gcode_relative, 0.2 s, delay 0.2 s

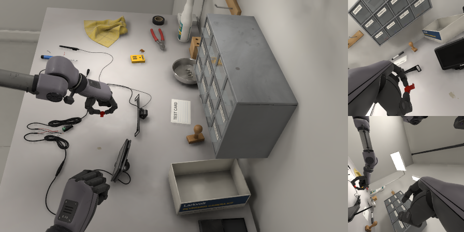R 394 -93 265, 60 63 -49, -4 63 77, 11, tips 15 28 125, 22 64 125, 5 44 74, -11 40 66, -27 38 60. L 387 302 77, 10 -1 -99, -98 -19 -10, 5, tips 15 -31 108, 22 -58 110, 5 -45 63, -12 -42 56, -28 -40 51. Base. Camera 420 -500 934, 18 67 -72, 98 -12 14

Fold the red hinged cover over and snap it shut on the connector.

T1 G91 G1 X0.0 Y0.0 Z0.0 A0.0 B0.0 C0.0 S10.9
T2 G91 G1 X2.3 Y-35.9 Z35.0 A-5.0 B-3.3 C-7.1 S0.0
